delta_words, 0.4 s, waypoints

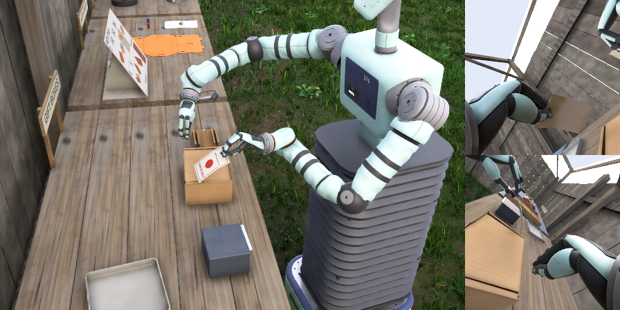R -145 858 1376, -8 94 -33, -22 -34 -91, 0, tips 12 34 105, 17 42 106, 4 41 105. L -14 826 1224, -78 45 -43, 41 89 19, 0, tips 13 -35 105, 17 -45 105, 4 -45 106. Base. Camera 1008, 0 56 83, 100 -1 0

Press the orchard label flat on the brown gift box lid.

R right 0t500504498i499497499m500499500 L left 27 down 8 away 80 tipnear 5 cw 5 tipleft 6t501495498i500504499m499502499 B500500500
